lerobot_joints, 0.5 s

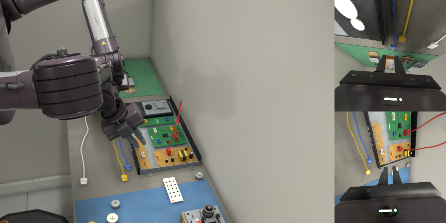R joints 120 40 -125 130 -62 -22 -93, 463 -148 115, 51 1 -86, 86 -4 50, 12. L joints 112 7 -136 104 -83 7 -93, 438 219 55, 8 62 -78, -100 3 -7, 23. Torso joints 727. Base. Camera 296 -869 774, 26 76 -59, 96 -27 7
{"right_j1.pos": 120.3, "right_j2.pos": 40.0, "right_j3.pos": -124.7, "right_j4.pos": 130.5, "right_j5.pos": -61.8, "right_j6.pos": -22.0, "right_j7.pos": -92.8, "right_grip.pos": 11, "left_j1.pos": 111.8, "left_j2.pos": 6.6, "left_j3.pos": -135.8, "left_j4.pos": 104.1, "left_j5.pos": -82.5, "left_j6.pos": 6.7, "left_j7.pos": -93.5, "left_grip.pos": 21, "t1.pos": 726.7, "forward.pos": 0.0, "left.pos": 0.0, "turn_left.pos": 0.0}

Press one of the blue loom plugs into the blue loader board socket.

{"right_j1.pos": 120.5, "right_j2.pos": 39.6, "right_j3.pos": -125.0, "right_j4.pos": 130.7, "right_j5.pos": -62.0, "right_j6.pos": -21.8, "right_j7.pos": -94.8, "right_grip.pos": 11, "left_j1.pos": 110.5, "left_j2.pos": -2.7, "left_j3.pos": -141.0, "left_j4.pos": 97.7, "left_j5.pos": -81.8, "left_j6.pos": 15.0, "left_j7.pos": -94.5, "left_grip.pos": 21, "t1.pos": 727.4, "forward.pos": 0.0, "left.pos": -0.1, "turn_left.pos": 0.0}
